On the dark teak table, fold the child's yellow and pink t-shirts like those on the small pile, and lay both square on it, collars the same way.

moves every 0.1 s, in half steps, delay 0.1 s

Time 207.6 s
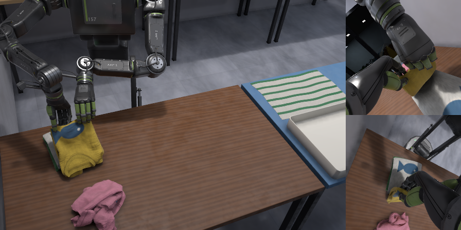C543 R405746489507580441490560580006t516539622i521560624m504560624r488559622l472560609e354685547 L428745502506588453488547587004t516460623i521441626m504441624r488445622l472444609e495723570

R489522521506500500500 L490522522503500500500
R491520519504498502500 L492520521
R492516515504498502500t500506498i500496499m501498500l500499500 L494516517e497502503
R495510510 L495510513501500501500
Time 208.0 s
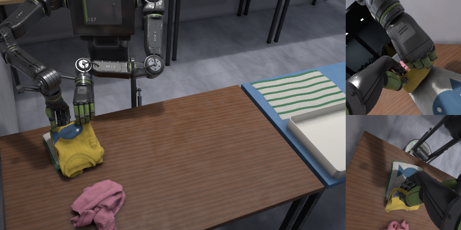C543 R403752494507583444489556582005t516540622i521560624m504560624r488559622l472560609e350688549 L425751506506589455488546588004t516460623i521441626m504441624r488445622l472444609e493727572

R500504506 L500504506
Ri500495499r500498500l500498500
hold
R501496501
hold
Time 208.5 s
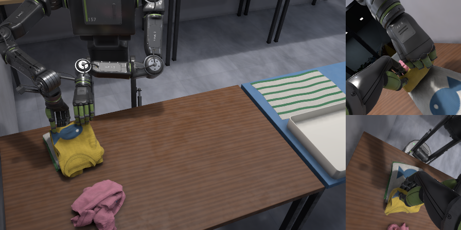C543 R402753494507583445489556582005t516540622i521559625m504560624r487558622l472559609e350688549 L425751507506589455488545588004t516460623i521441626m504441624r488445622l472444609e493727572

hold
R498500504 L498500507
R495502510503500500500 L497504511
R492508515r500498499 L492508515503500500500
R491510519504500502500 L491510519
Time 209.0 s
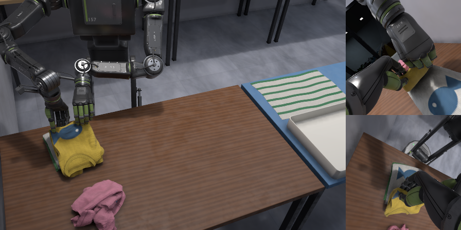C543 R401754496507584446488555583005t516540622i521559625m504560624r487558622l472559609e349689550 L424753508506590456488545589004t516460623i521441626m504441624r488445622l472444609e492727573

R488514522506498500500 L490514522
R488516522506498500500m500498500 L489516524503502500500
R488516522506498500500 L488518525
R488516522507498502500t500507498 L488518525503500500500
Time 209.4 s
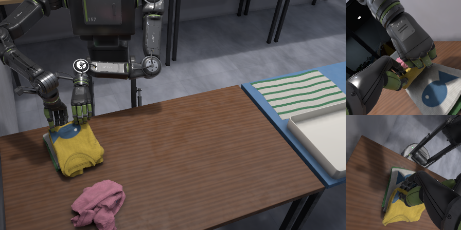C543 R399757500508586449487552585005t516540622i521560625m504560625r487557622l472559609e347690551 L421756512506590457488543590004t516460623i521441626m504441624r488445622l472444609e491729574

R488518522m500498499 L488518522
R489518521504500502500i499495499r500498500l500498500 L489518521504500502500
R489518521507498502500 L489518524504500502500e492498497
R488518522507498502500i499494498m500497499 L489518524503500500500e494488487
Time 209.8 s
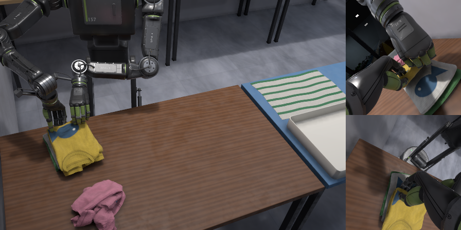C543 R396762505508588453485547587005t516540623i521560625m504560625r487557622l472559610e344692553 L418761518505591460488541591004t516460623i521441626m504441624r488445622l472444609e488731576

R488520522507500502500t501508498 L489520521503500500500e492494494
R489520521507502502500r500498499 L489520521504500502500
R492518518506502500500 L492520521
R492516515506500500500i500494498m500497499l501498500 L492516518503500500500
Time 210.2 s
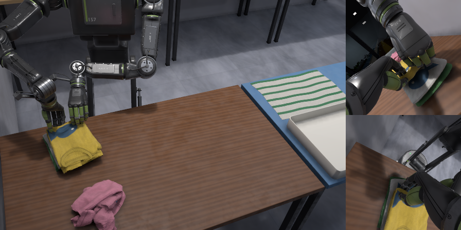C543 R393767509507590458485543589004t516540623i520560625m504559625r487556622l472558610e343694554 L415766522505592462487539591004t516460623i521441626m504441624r488445622l472444609e486731576

R494512514i500493498 L494512514
R495506510503500500500r501498500 L497508511
R498502504l500498499
Rt501509497
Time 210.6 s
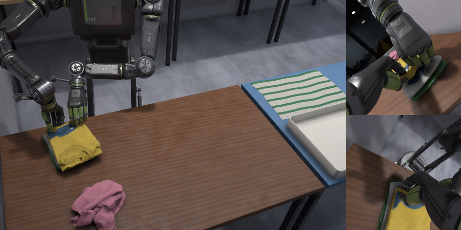C543 R392769511507591460485541590004t516540623i521559625m504559625r488556622l473557610e342695555 L414768524505593462488538592004t516460623i521441626m504441624r488445622l472444609e485732578

hold
Rr500498499
hold
Rm500496499
hold
hold
Ri500493498l500498500
hold
hold
Rr500498500 Lr500501500
hold
hold
hold
Rr500498499
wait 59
R500500503 L500502506503500500500
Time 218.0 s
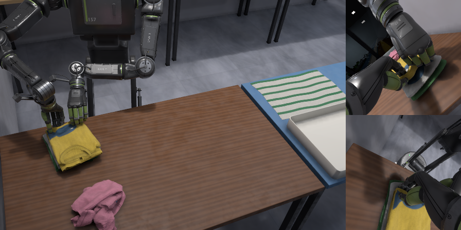C543 R392769511507591460485541590004t516540623i521559625m504558625r487555622l472557610e342695555 L414768524505593462487538592004t516460623i521441626m504441624r488445622l472444609e485732578

R498502507 L498504507
R497504508501500501500 L497504508
R497504508 L497504508
R498504507503502500500 L498506510501500501500
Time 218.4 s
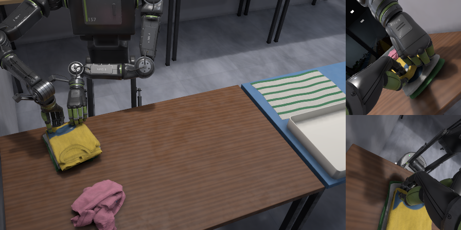C543 R391771512506592460484540590004t516540623i521559625m504558625r487555622l472556610e342696555 L413770525505593464487537592004t516460623i521441626m504441624r488445622l472444609e484733578

R498504507 L500506508
R498502504i499492498 L500502506
hold
Rt501510497
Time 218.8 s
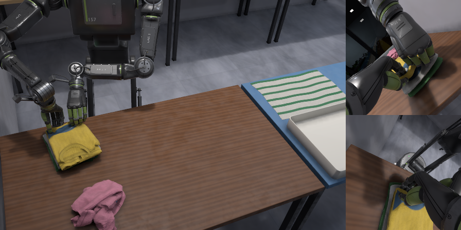C543 R390772513506592461485539591004t515539624i521558626m504558625r487555622l472556610e341696556 L413771525505593464487536592004t516460623i521440626m504441624r488445622l472444609e484733579

Ri500492497r500498499
Rm500496498l500498500
Rr501497499
Rt501511496
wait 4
R501496504503500500500t501509497i500493498m501497499r500499500l500499499 L500498506t500492497i500509497l500499500
R501494507t500502499i500498499m500500499r500503500l500504499 L500496508501500499500t500499499i500503498m500498500r500496500l500495500
R500494508t500492501i500504500m500505500r500508499l500507499 L501496510t499508501i500497499m500495501r500492499l499490500
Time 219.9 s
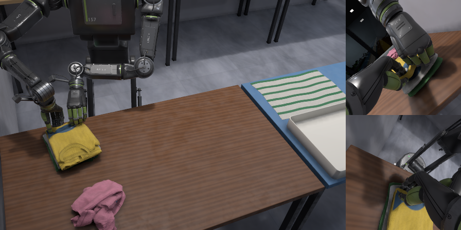C543 R390771513506592462485538591004t515539624i521559626m504558625r487555622l472557609e341696556 L413770526505593464487536592005t516461623i521440626m504441624r488445622l472443609e484733579

R500494508t500491501r500508499l500507500 L501494510t499510501i500496500r500492499l500491500
R501494510503500500500t500486501i500510500m500510501r500513499l500512500 L501494510t499515501i500492500m500492501r500491499l500491500
R502496509t500492500i500505500m500504500r500506500l500508500 L500494508501500501500t499509500m500495500r500493500
R502496509503500500500t500491500i500508500m500508500r500508500l500510500 L501496507t500508500i500492500m500493500r500491500l500492500
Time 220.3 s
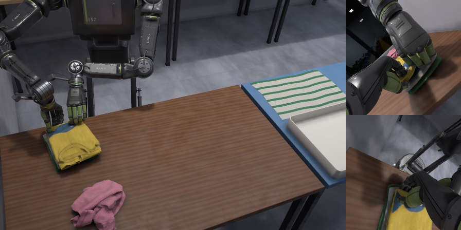C543 R390771515506593463485537592023t515528625i521565626m504566626r487566621l472567609e341696556 L413770528505593465487536593023t515472624i521434625m504434625r488435621l472433609e484734579

R501496510t500497500i500503500m500503500r500503500l500504500 L501496507i500496500
R500494508503500500500t500493500i500507500m500508500r500507500l500507500 L501494510t500506500i500494500m500493500r500493500l500492500
R500494508t500496500i500504500m500504500r500504500l500503500e500492497 L501494510
R500494508501500501500t500493500i500508500m500507500r500507500l500507500 L500496508t500507500i500494500m500494500r500494500l500493500
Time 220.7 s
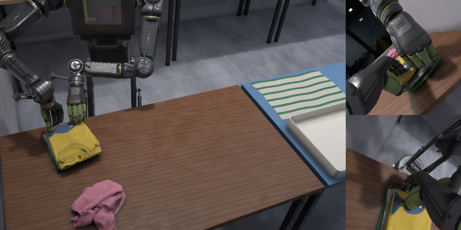C543 R390770516506594465485535592038t515520625i521573626m504574625r487574621l473576609e340695556 L412769529505594465487535593039t515480624i521426625m504426625r488426621l472423609e484734580

R500496508501500501500i500505500r500505500 L501496507
R501498507 L501496507503500500500
hold
L501498501500500500500
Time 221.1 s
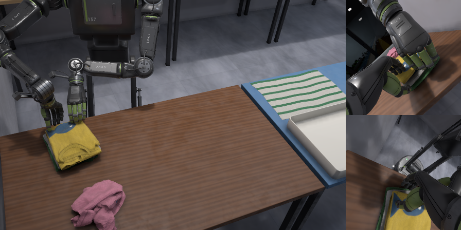C543 R389770517506594466484535593047t515516625i521578626m504578625r487579621l473581609e340695556 L412769530505594467487534593047t515485624i521422625m504422625r488422621l472419609e484734580

hold
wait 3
R503496503
R504496502
hold
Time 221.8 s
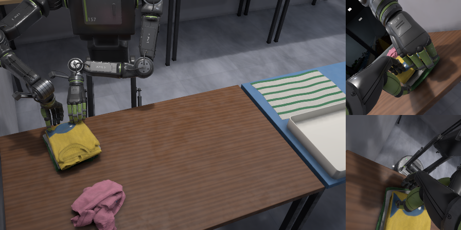C543 R390770517506594466484535593047t515516625i521578626m504578625r487579621l473581609e340695556 L412769530505594466487534593047t515485624i521422625m504422625r488422621l472419609e484734580

hold
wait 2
R501484504 L501484504
R500470506 L501470504e499490487
R500458503501504501500 L501458504
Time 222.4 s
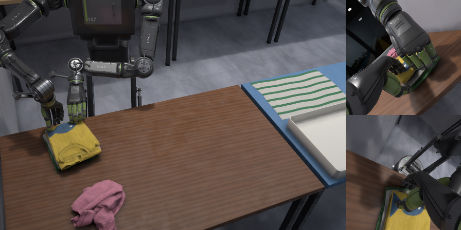C543 R390768517506594466484535592047t515516625i521578626m504578625r487579621l473581609e339694556 L412767530505594466487534593047t515485624i521422625m504422625r488422621l472419609e484733579

R503452503503508500500l500499500 L503452503l501501500
R504450502504518499500 L507452502503502500500
R507454499506526500500r500499500 L514456501504500502500t500499500
R510460496507530499500 L524462500504500502500e519478477
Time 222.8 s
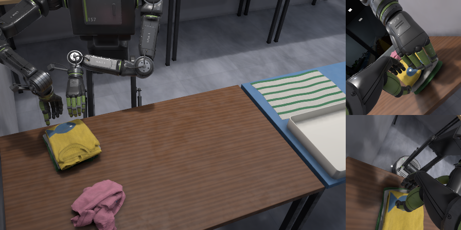C543 R390758518503595468494532594047t515516625i521578626m504578625r487579621l473580609e338690556 L413757531504594467488533594048t515485624i521422625m504422625r488422621l473420609e484731576

R512464492507530499500t500501500i500499500m500499500 L530468500503500500500i500501500r500501500e527470470
R512466492506530500500 L534470502504500499500m500501500e528476477
R514468495506532500500t500502500l500499500 L535472500506500500500t500499500l500501500
R511468498507532499500t500501500 L537470499
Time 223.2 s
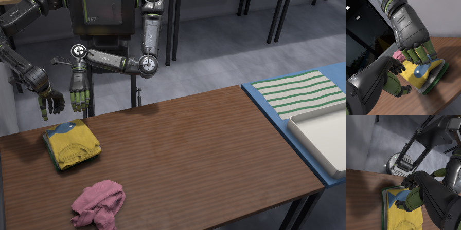C543 R391752516497596472513528595046t515516625i521577626m504577625r487578621l473580609e339689555 L418752530504595470487530594046t515484624i521423625m504422625r488422621l473420609e489727572

R510468499507530499500 L535470500503500500500
R508466500506530497500 L533470500503500500500
R508468503506530495500 L533470500503498500500
R508468503506530495500 L533468500503498500500
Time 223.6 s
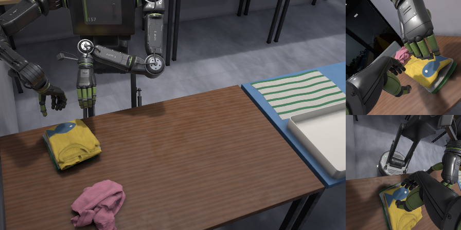C543 R393745516492597478536523590045t515517625i521577626m504577625r487578621l473579609e340687554 L426745530504596473487528595045t515483624i521423625m504423625r488423621l473420609e495725571

R508468503506530495500 L533468497503498500500
R508466503506530495500e490486504 L534468496
R507468505506530495500 L534470499503498500500e524484491
R507468505505530493500 L534470499
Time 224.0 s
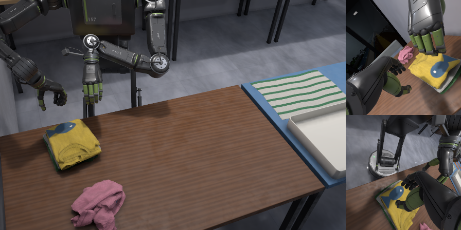C543 R395738516492599485559517579045t515517625i521577626m504577625r487578621l473579609e337684556 L434738529504597475486526596045t515483624i521423625m504423625r488423621l473421609e502722569

R510468505505530493500 L534470496501498501500
R510470505506530495500 L537470496503498500500
R510470505506532495500 L537470496
R510470505506532495500 L537470496501498499500
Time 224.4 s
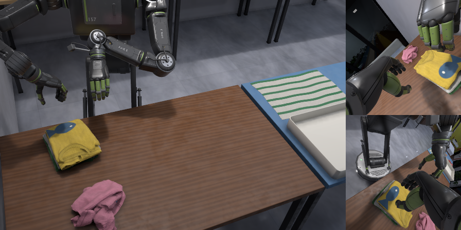C543 R397732517493599490574512566045t515517625i521577626m504577625r487578621l473579609e334683558 L440733528504597476485524596045t515483624i521423625m504423625r488423621l473421609e506720569

R510470505505530493500 L537470496501498501500
R510470505505530493500 L540472496501498501500
R508472506506530495500 L538472498503498500500e531476493
R510474505506528495500 L537474496e532470490
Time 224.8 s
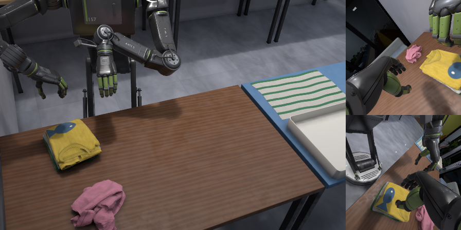C543 R399725517496600496590505544045t515517625i521577626m504577625r487578621l473579609e330682561 L449726527503598478483522596045t515483624i521423625m504423625r488423621l473421609e513716568

R508478503505524493500 L533478494e529476496
R506482503503518494500 L524482497501498501500e520486501
R504488504503512497500 L518486499
R503494503
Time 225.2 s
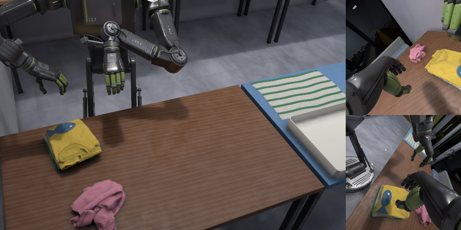C543 R400721518500600500596500529045t515517625i521577626m504577625r487578621l473579609e327681563 L455722526503598479482521596045t515483624i521423625m504423625r488423621l473421609e518713568

R503498503500502500500 L504498502
hold
hold
hold
B505508495
